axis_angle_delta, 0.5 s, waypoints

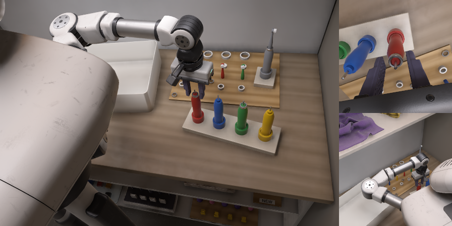R 564 -139 159, 0 0 -100, 0 100 0, 33. Base. Camera 52 -391 800, 51 36 -78, 40 -90 -16

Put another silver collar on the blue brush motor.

position: 2.6 1.6 2.6; rotation: 0.00 -0.01 -1.00 8.6; gripper: 3.7
base: 0.0 0.0 0.0
